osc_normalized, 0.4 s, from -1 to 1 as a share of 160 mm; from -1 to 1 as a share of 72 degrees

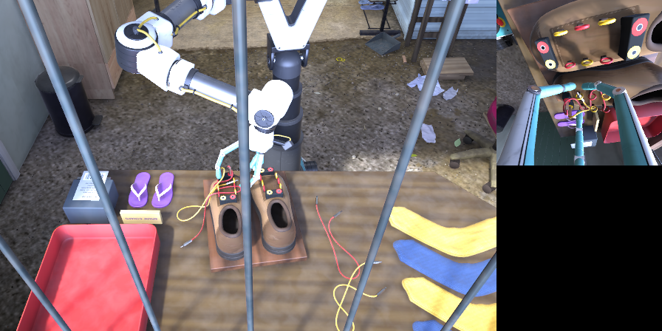R 463 -229 898, 3 -33 -94, 74 -63 24, 46, tips 0 -15 199, 11 6 200, -52 30 200. Base. Camera 1298 -305 1835, -69 8 -72, 14 99 -2

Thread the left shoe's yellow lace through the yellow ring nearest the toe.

[0.000, 0.000, 0.000, 0.000, 0.000, 0.000, 0.49, 0.000, 0.000, 0.000, 0.039, -0.004, -0.014, 0.000, 0.000, 0.000, 0.000, 0.000, 0.000]
